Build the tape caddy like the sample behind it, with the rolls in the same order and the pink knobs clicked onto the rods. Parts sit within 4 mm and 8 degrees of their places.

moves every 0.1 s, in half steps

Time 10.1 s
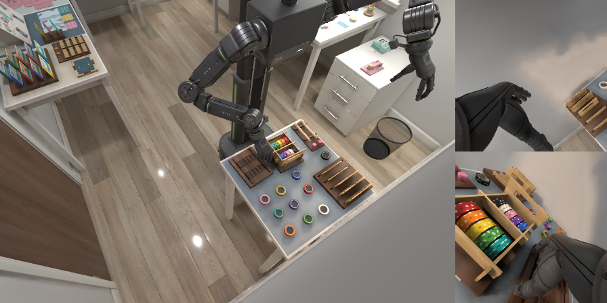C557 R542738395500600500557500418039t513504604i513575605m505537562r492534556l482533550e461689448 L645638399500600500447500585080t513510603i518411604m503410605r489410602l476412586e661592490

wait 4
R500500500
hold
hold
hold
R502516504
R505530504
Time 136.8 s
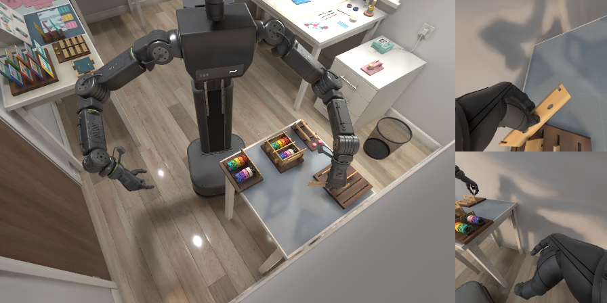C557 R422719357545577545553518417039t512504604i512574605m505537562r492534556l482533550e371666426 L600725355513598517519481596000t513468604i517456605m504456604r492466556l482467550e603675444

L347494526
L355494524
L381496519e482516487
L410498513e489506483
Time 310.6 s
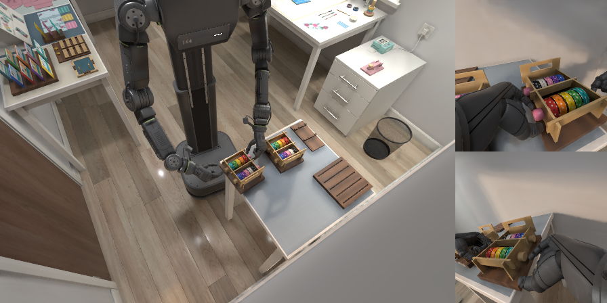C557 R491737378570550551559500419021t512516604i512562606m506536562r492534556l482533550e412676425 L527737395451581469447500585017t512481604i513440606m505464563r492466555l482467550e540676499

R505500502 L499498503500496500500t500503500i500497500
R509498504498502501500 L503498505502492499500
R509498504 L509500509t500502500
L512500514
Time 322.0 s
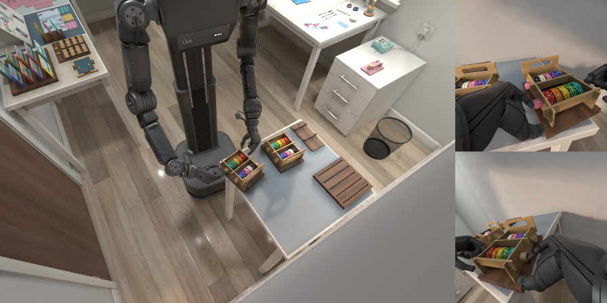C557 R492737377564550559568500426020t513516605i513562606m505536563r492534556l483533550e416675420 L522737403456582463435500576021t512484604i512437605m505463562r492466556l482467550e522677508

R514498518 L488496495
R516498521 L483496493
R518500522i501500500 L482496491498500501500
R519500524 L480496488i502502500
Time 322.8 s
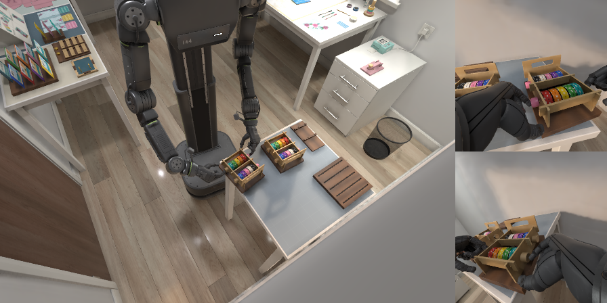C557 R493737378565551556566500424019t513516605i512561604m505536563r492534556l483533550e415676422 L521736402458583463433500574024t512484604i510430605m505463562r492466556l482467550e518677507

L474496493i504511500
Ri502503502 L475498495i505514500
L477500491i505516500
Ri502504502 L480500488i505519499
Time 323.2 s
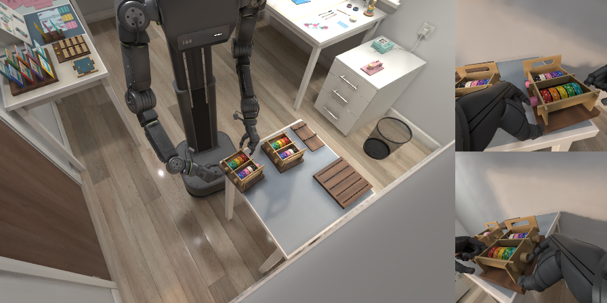C557 R493737379565551556565500424019t513516605i512560605m505536563r492534556l483533550e415676422 L521736403459583462432500574026t512484604i510428605m505463562r492466556l482467550e517677508

Ri503504502 L483498484i506521499
L484496483i506522498
Ri503505502 L481496485i506522497
L477496490i506521497
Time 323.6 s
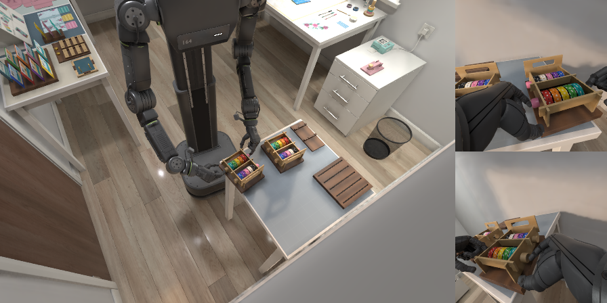C557 R493737378565551556565500424019t513516605i512560605m505536563r492534556l483533550e415676422 L522736402459583462432500574023t513484604i511434605m505463562r492466556l482467550e517677507

Ri504505502 Li505520497
Ri504505502 L474498493i505520497
L475498491i505519496
Ri505501501 Li505516497
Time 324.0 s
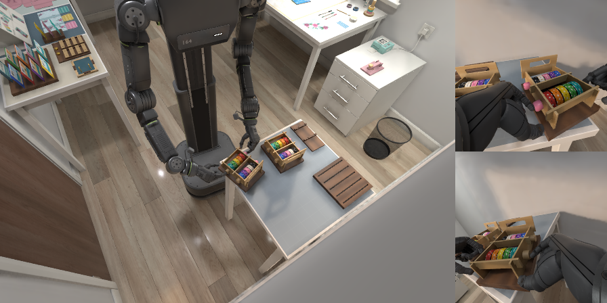C557 R493737378565551556565500424027t513516605i510575606m505536563r492534556l483533550e415676422 L520736403458583463433500574014t513484604i514452602m505463562r492466556l482467550e517677508

Ri506489501 Li503502500
Ri507479502 Li501489505
Ri507474501 Li500481508
Ri508470500 Li500474509
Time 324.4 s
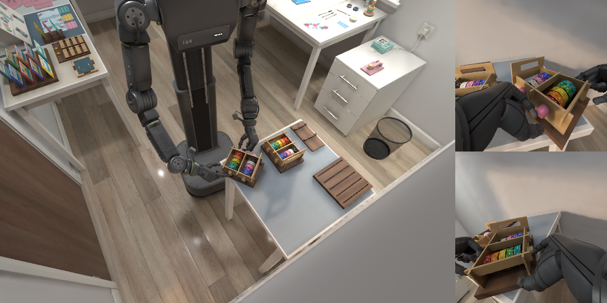C557 R494737379565551556565500424030t513516605i509582604m505536563r492534556l483533550e416676423 L519736402457582463435500576007t513484604i517464597m505463562r492466556l482467550e519677507

Ri508467499 Li500469509
Ri508465497 Li499464509
R514500527i507462496 L488496486i499462507
R522502534i507460494 L482496478i500460505
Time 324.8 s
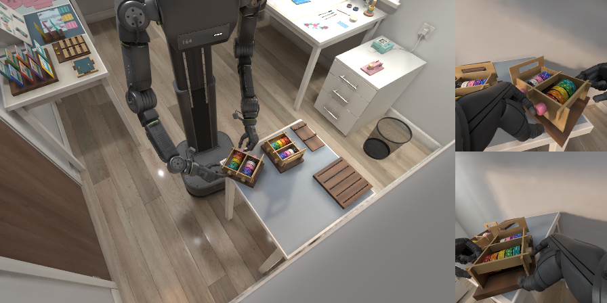C557 R494737379566551555564500424028t513516605i510578605m505536563r492534556l483533550e415676423 L519736403457582463435500576012t513484604i515456601m505463562r492466556l482467550e519677508

R526502541i507458492 L477496474i499458503
Ri507456491 L476494476i499455501
R501500502500500500500 L501500502500500500500t500497500i500457501
L504500503t500496500
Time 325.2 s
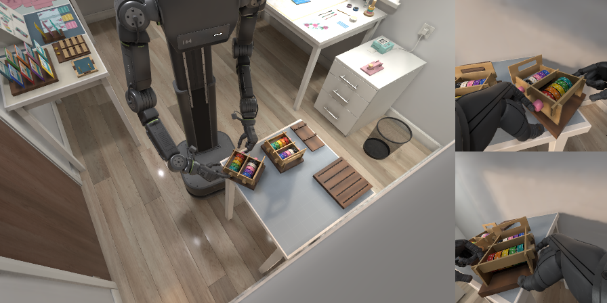C557 R495736378568551553562499421032t513516605i509586602m505536563r492534556l483533550e415676424 L519736403457583464434499575019t513483604i512440605m505463562r492466556l482467550e517677508

Li502471498
Li505495499
Ri501498500 Li502507502
R498498501i501507504 Li501513503
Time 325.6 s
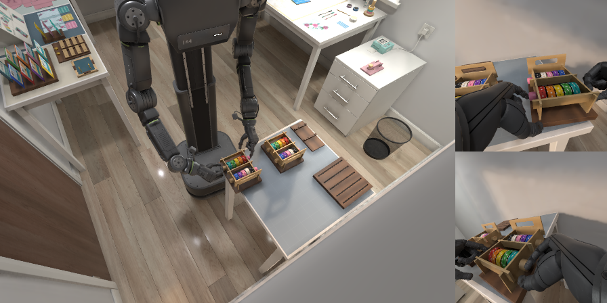C557 R495737378567551554563500422007t513516605i517535596m505536563r492534556l483533550e415676424 L519737403457583464434499576029t513480604i513413603m505463562r492466556l482467550e518677508

Ri502513507 Li501517503
R496498500i502517508 L500498504i501519502
R495498498i502520508 L504498507i502522501
R493498495i501523507 L506500511i503524500
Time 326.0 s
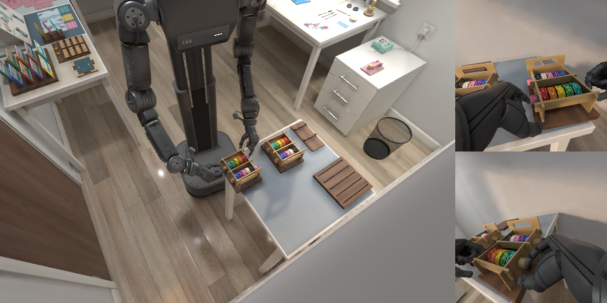C557 R494737378567551554563500423011t513516605i518543601m505536563r492534556l483533550e415676423 L520736403458583464434499575022t512480604i511426606m505463562r492466556l482467550e518676508

R495500494i500524505 L506500511i504522498
R495500496i499522503 L504500507i503518497
Ri498518501 L503500505i502511498
Ri496504500 Li499498500
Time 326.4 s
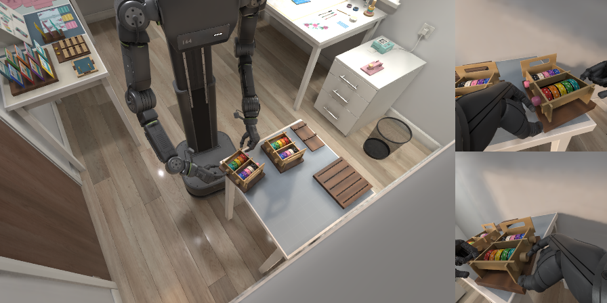C557 R493737377567551554563500423024t513516605i517570606m505536563r492534556l483533550e415676422 L521736404457583464435499576011t512480604i514450604m505463562r492466556l482467550e520676509

Ri497494499 Li498493501
Ri497492499 Li498493501
Li499496501
Ri499498500
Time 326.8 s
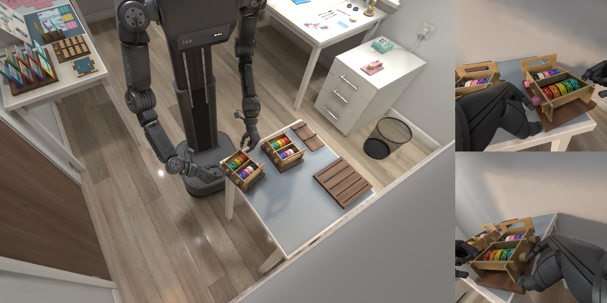C557 R493737377567551554563500423021t513516605i513563605m505536563r492534556l483533550e415676422 L521737405457583464435499576014t513480604i513442605m505463562r492466556l482467550e520676509

hold
Ri500499500
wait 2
R500502491498500501500 L511500492498498501500t500502500i500497500
R501508479496498505500 L521500480498494501500
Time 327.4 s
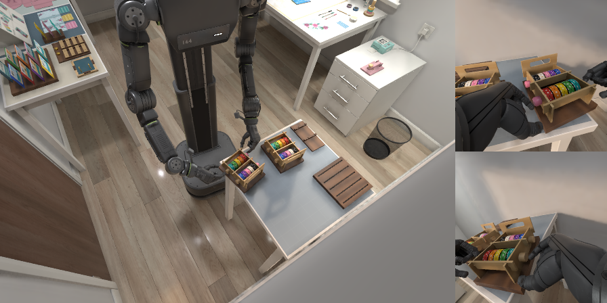C557 R492737376566552554563500423020t513516605i513562605m505536563r492534556l483533550e415676422 L522737404457583463434499575016t512480604i513441605m505463562r492466556l482467550e520676509

R512514471493496508500 L531500473498492501500t500502500i500498500
R523520470492496511500 L526500473497492499500
R530520471490496512500 L515500476
R533520472489496513500 L500498482
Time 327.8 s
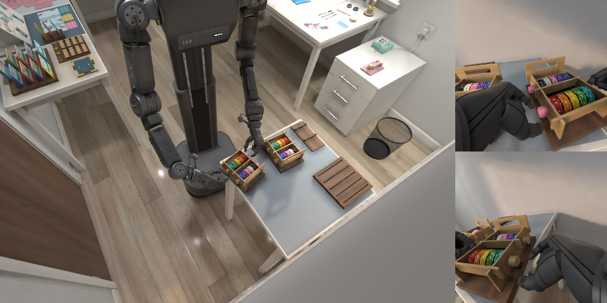C557 R496740370562558553565500424020t513516605i513562605m505536563r492534556l483533550e421674416 L526737399459582461432500573018t512482604i513439605m505463562r492466556l482467550e521678505

R532520474489494513500 L489498488
R530518475490496512500 L485498490
R520512483 L489498492
R511506492496498505500
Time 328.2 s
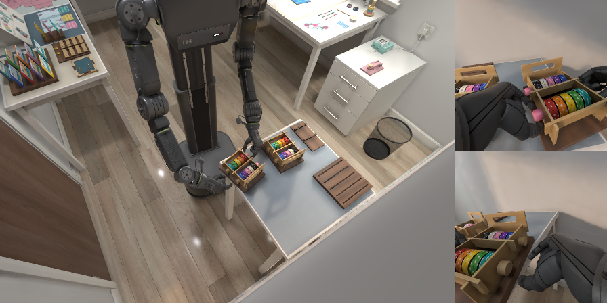C557 R500744366557564552567500426020t513516605i513562605m505536563r492534556l483533550e430671410 L524737397459582461431500573018t512482604i513439605m505463562r492466556l482467550e518678502

hold
hold
R499498503
hold
Lt500495500i500505500
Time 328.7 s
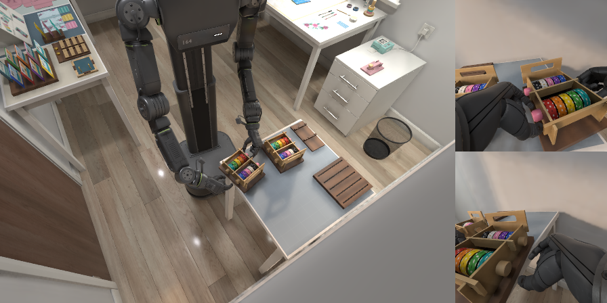C557 R501744366557564552567500426020t513516605i513562605m505536563r492534556l483533550e430671410 L524737397459582461431500573018t512482604i513439605m505463562r492466556l482467550e518678502

L497500499
Lt500495500i500505500
L497500499t500496500i500505500
Lt500497500i500504500
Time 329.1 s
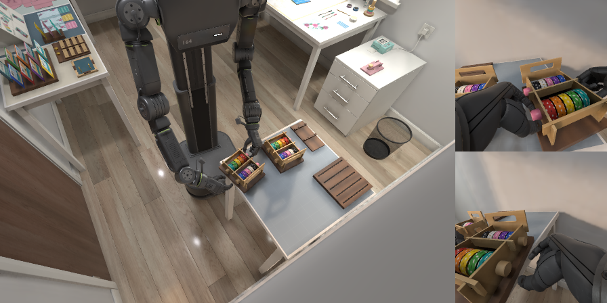C557 R501744366557564552567500426020t513516605i513562605m505536563r492534556l483533550e430671410 L523737396459582461431500573009t513476604i513445605m505463562r492466556l482467550e518678502

Lt500501500i500501500
Lt501495499i501506498m500501499r500500499l500500499
Lt501489497i502511496m500500497r500500497l501500498
Lt501485495i502514495m500500497
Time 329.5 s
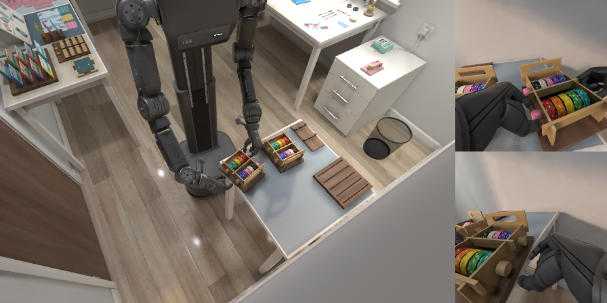C557 R501744366557564552567500426020t513516605i513562605m505536563r492534556l483533550e430671410 L523737396459582461431500573007t513475604i513448605m505463561r492466555l482467549e518678502

L503498505i502512496m500500497r500500497l501500498
L504498507i502513496m500500497l501500498
L505500509r500500498
L503500505m500500497r500500498l500500498
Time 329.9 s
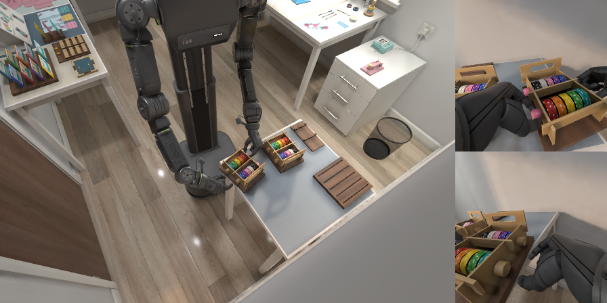C557 R501744366557564552567500426020t513516605i513562605m505536563r492534556l483533550e430671410 L524737397459582461431500573006t513474604i513448605m505463557r492466552l483467547e518678502

L501500502t501487496r500500498l500500498
L497498499
Lm500500498r500500498l500499498
L497498499
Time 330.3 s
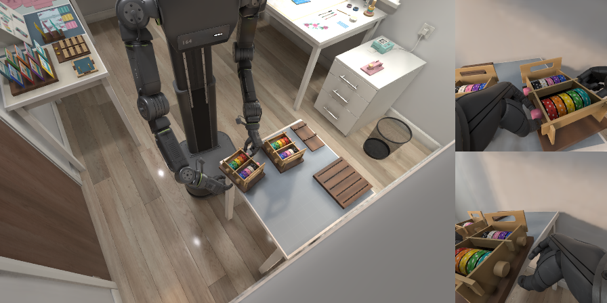C557 R501744366557564552567500426020t513516605i513562605m505536563r492534556l483533550e430671410 L524737397459582461431500573006t513474604i513448605m505463555r492467550l482467545e518678502

L497498499
Lm500499498r499499499l500499499
hold
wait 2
Lr500499499l500499499
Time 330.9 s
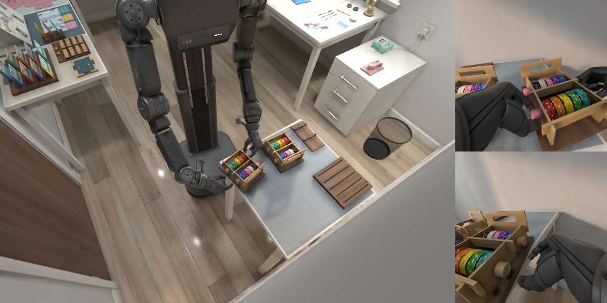C557 R501744366557564552567500426020t513516605i513562605m505536563r492534556l483533550e430671410 L523737396459582461431500573007t513474604i513448605m506462552r491465547l482465543e518678502

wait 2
Lt501493498i501507498
Lt501500500i500501500r500500501l500501501
Lt500501500i500499500
Lt500501500i500498500
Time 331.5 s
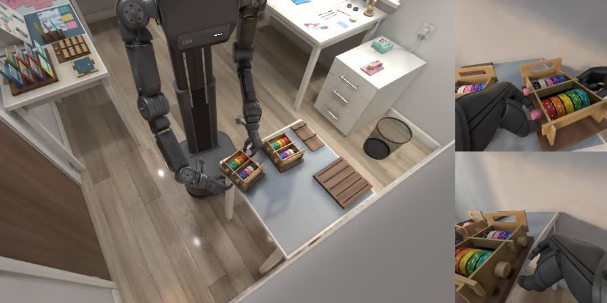C557 R501744366557564552567500426020t513516605i513562605m505536563r492534556l483533550e430671410 L523737396459582461431500573009t513476604i513446605m506462552r491465548l481465543e518678502

Lt500502500i500498500
Lt500502500i500498500
Lt500502500i500498500
Li500498500m500501504r500500502l501501503
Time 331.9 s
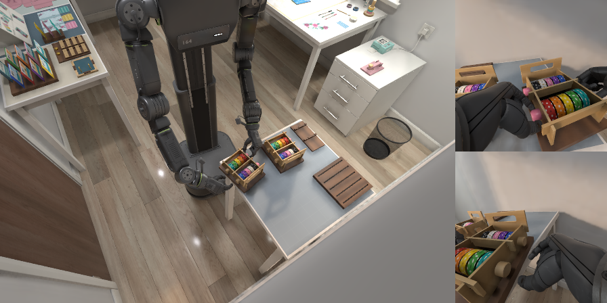C557 R501744366557564552567500426020t513516605i513562605m505536563r492534556l483533550e430671410 L523737396459582461431500573012t513478604i513444605m506462552r491465548l481466543e518678502

Lt500501500m500501505r500501503
Li500499500m500500505
L502500504m500500505r500502503l501501502
L503500505m500499503r500502503l500501502
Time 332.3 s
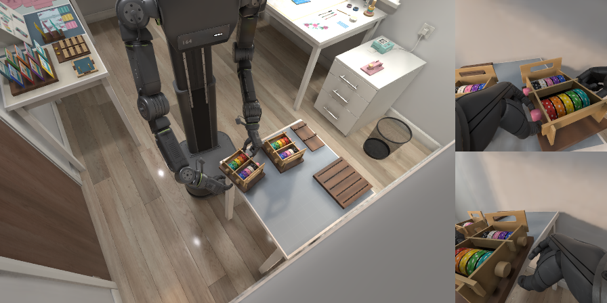C557 R501744366557564552567500426020t513516605i513562605m505536563r492534556l483533550e430671410 L523737396459582461431500573013t513478604i513442605m506463558r492466551l482467547e518678502

L507490510t500501501m500500502l500501502
L516476517m500500502r500500502e522496520
R503498505 L527450526l500500501e547490538
R508498511500502500500 L537420537r500499501e568484552
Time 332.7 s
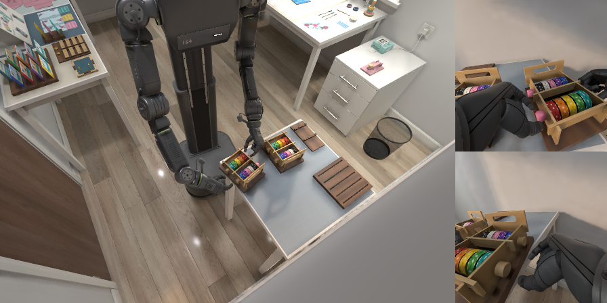C557 R501744366557564552567500426020t513516605i513562605m505536563r492534556l483533550e430671410 L526733399459582461431500573014t512480605i513442605m506463561r492467554l482468549e521677505

R515498519500504500500 L545396542m500500501r500499501l500499501e570478560
R516500526500508500500 L546380546e566474560
R517498527500510500500 L542386541e556474550
R517500532500512500500 L533404532e545478538
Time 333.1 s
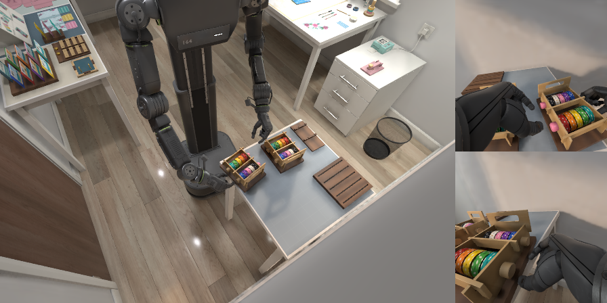C557 R503744369558564550565500424020t512516605i513562605m505536563r492534556l483533550e428673414 L534715406459582461431501573014t512480605i513442605m506463562r492466555l482467550e532673515

R518500531500514500500 L520436521
R518498531500514500500 L511466512
R516498526499512498500
R511498517499508498500t501501500
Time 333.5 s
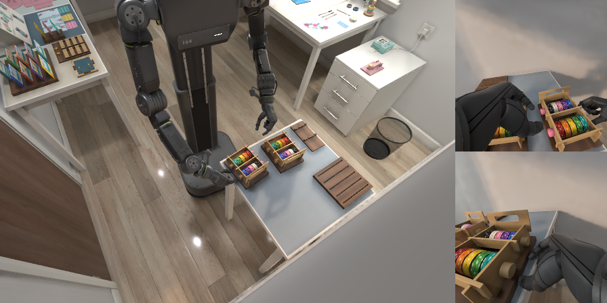C557 R506744374562565545559500419020t512516605i513562605m505536563r492534556l483533550e426676420 L536707408459582461431500573014t512480605i513442605m506463562r492466555l482467550e536671518

hold
Rt502501500
hold
hold
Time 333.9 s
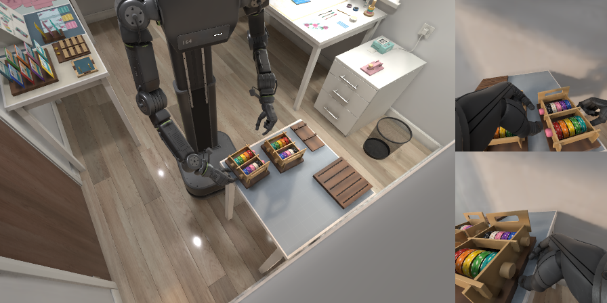C557 R507744375563564544557500418020t512516605i513562605m505536563r492534556l483533550e426676421 L536707408459582461431500573014t512480605i513442605m506463562r492466555l482467550e536671518

hold
R485482492
R468460478t503501500
R451428467t501500500
R442398463t499500500e400480478
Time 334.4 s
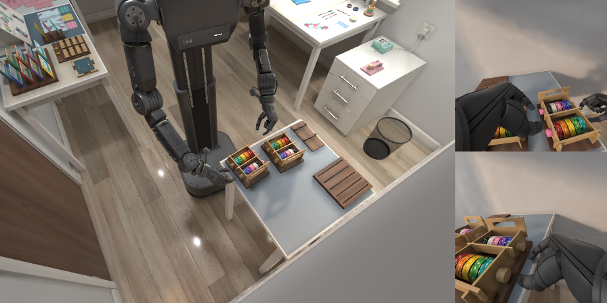C557 R503738372563565543557500418020t514517605i513562605m505536563r492534556l483533550e419676420 L537707408459582461431500573014t512480605i513442605m506463562r492466555l482467550e536671518

R440380464
R443376464
R453392470
R463416477
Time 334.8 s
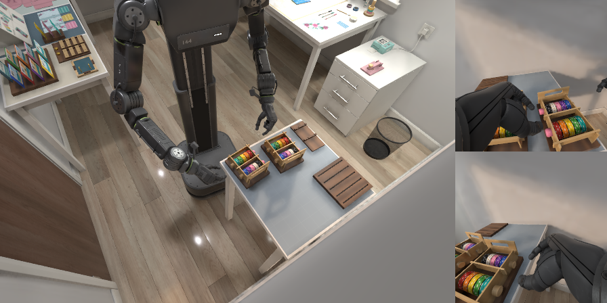C557 R493719365563565543557500418020t513517605i513562605m505536563r492534556l483533550e403671416 L536707408459582461431500573014t512480605i513442605m506463562r492466555l482467550e536671518

R477448487
hold
R496490500 L499498503
hold
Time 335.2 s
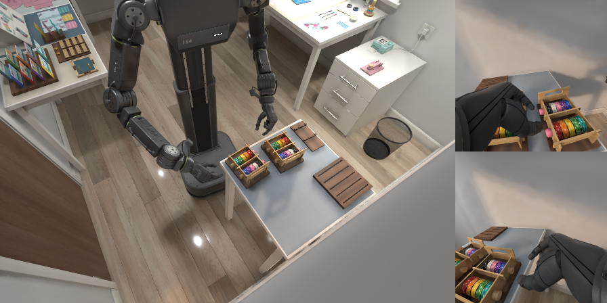C557 R490713363563564544557500418020t513517605i513562605m505536563r492534556l483533550e399669415 L536707408459582461431500573014t512480605i513442605m506463562r492466555l482467550e536671518

hold
hold
hold
hold
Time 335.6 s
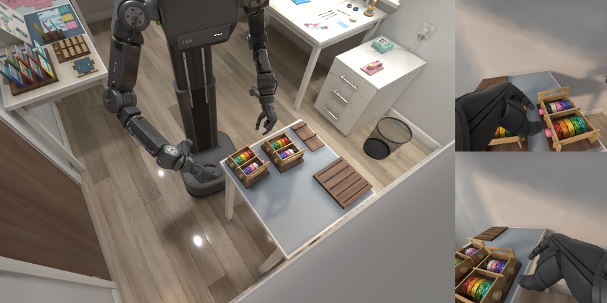C557 R490713363563564544557500418020t513517605i513562605m505536563r492534556l483533550e399669415 L536707408459582461431500573014t512480605i513442605m506463562r492466555l482467550e536671518

hold
hold
hold
hold
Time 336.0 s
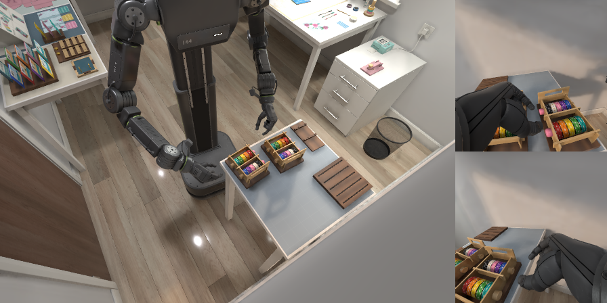C557 R490713363563564544557500418020t513517605i513562605m505536563r492534556l483533550e399669415 L536707408459582461431500573014t512480605i513442605m506463562r492466555l482467550e536671518

done
